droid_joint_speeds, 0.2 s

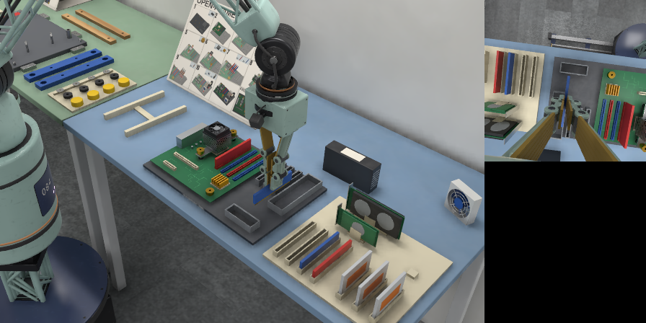R joints 13 36 104 -1 39 -57, 770 -169 881, 1 -2 -100, -71 70 -2, 6. Torso joints 20. Base. Camera 700 -1223 1744, 0 79 -61, 100 1 1

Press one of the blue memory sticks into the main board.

[-0.25, -0.16, 0.37, 0.00, -0.22, 0.25, 1.00, 0.000, 0.000, 0.000, 0.00]
